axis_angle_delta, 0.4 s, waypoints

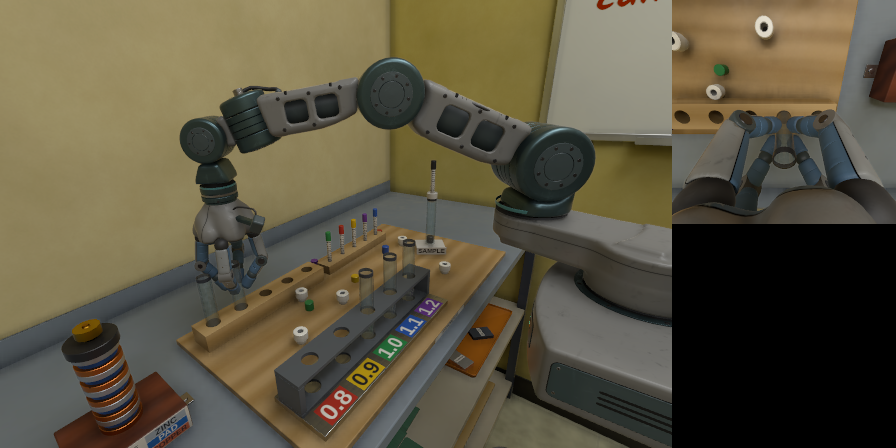R 637 267 105, 0 0 -100, 73 68 0, 18, tips 0 -18 157, 18 0 157, 0 19 157, -19 0 157. Base. Camera 131 575 424, 59 -72 -36, -78 -62 -6

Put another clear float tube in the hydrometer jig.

position: -0.3 -0.1 4.5; gripper: 0.3; thumb: 0.0 1.2 -0.6; index: -1.7 0.0 -0.9; middle: 0.0 -1.8 -0.9; ring: 1.7 0.0 -0.9
base: 0.0 0.0 0.0
